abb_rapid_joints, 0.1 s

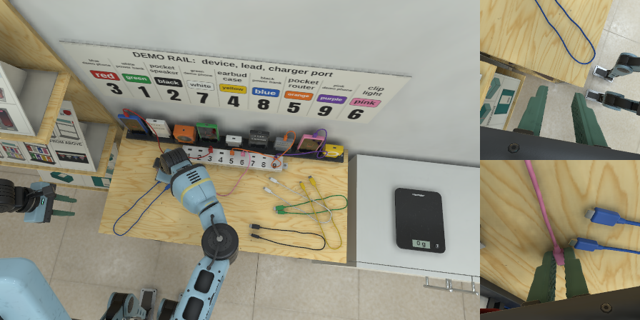R joints 96 19 -92 62 99 -59 -47, 607 -58 15, 4 43 -90, -99 10 0, 11. L joints 138 52 -124 124 104 -48 -19, 417 159 157, 6 -40 -91, -99 -14 0, 30. Torso joints 447. Base. Camera 341 -389 1123, 30 4 -95, 13 -99 0
T_ROB_R: MoveAbsJ [96.3,19.3,-91.5,62.1,98.8,-58.7,-47.1], vmax, fine, tool0;
T_ROB_R: g_MoveTo 11.3;
T_ROB_L: MoveAbsJ [137.7,51.6,-124.0,124.0,104.4,-47.5,-19.5], vmax, fine, tool0;
T_ROB_L: g_MoveTo 30.4;
Set_torso [446.8];
Set_base [0.0,0.0,0.0];

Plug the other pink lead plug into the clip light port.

T_ROB_R: MoveAbsJ [96.5,19.5,-91.5,62.6,98.8,-59.0,-46.6], vmax, fine, tool0;
T_ROB_R: g_MoveTo 0.0;
Set_base [-0.1,0.0,0.0];
